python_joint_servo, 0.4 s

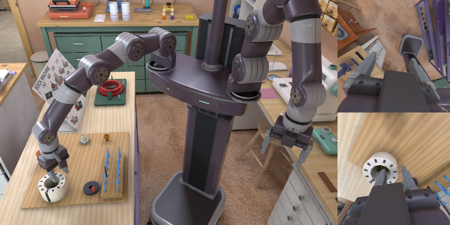R joints 15 81 11 42 0 46 79, 579 -324 897, 0 -1 -100, -100 5 0, 44. L joints 43 7 17 123 0 33 -44, 273 389 1154, 0 0 -100, 0 -100 0, 94. Torso joints 873. Base. Camera 924 372 1738, -68 -40 -62, -53 85 3
right.servo_j([0.254, 1.411, 0.185, 0.736, -0.006, 0.806, 1.375])
right.gripper.move(0.044)
left.servo_j([0.759, 0.117, 0.298, 2.149, 0.001, 0.579, -0.760])
left.gripper.move(0.094)
torso.move(0.873)
base.move(0.000, 0.000, 0.000)

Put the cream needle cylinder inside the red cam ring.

right.servo_j([0.254, 1.473, 0.168, 0.690, -0.006, 0.805, 1.375])
